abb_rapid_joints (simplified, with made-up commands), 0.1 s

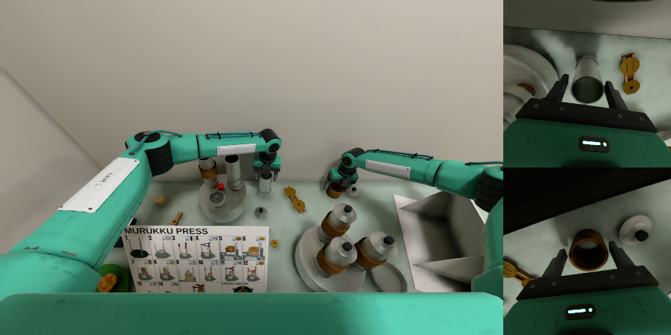R joints 79 51 -110 78 89 -61 35, 624 -415 39, -1 0 -100, -12 -99 0, 83. L joints 80 5 -98 73 83 -78 62, 619 -66 130, 0 0 -100, -12 -99 0, 71. Torso joints 709. Base. Head 0 47. Camera 137 -3 720, 68 0 -73, 0 -100 0
T_ROB_R: MoveAbsJ [79.0,51.4,-109.9,78.5,88.7,-60.9,35.3], v10, fine, tool0;
T_ROB_R: g_MoveTo 83.1;
T_ROB_L: MoveAbsJ [80.2,5.2,-98.3,72.5,83.1,-78.1,61.8], v10, fine, tool0;
T_ROB_L: g_MoveTo 70.7;
Set_torso [709.2];
Set_base [0.0,0.0,0.0];
Set_head [-0.1,46.9];

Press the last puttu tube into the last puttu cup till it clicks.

T_ROB_R: MoveAbsJ [79.0,51.4,-110.1,78.4,88.7,-60.7,35.3], v20, fine, tool0;
T_ROB_L: MoveAbsJ [80.0,5.2,-98.3,72.5,83.0,-78.0,61.7], v30, fine, tool0;
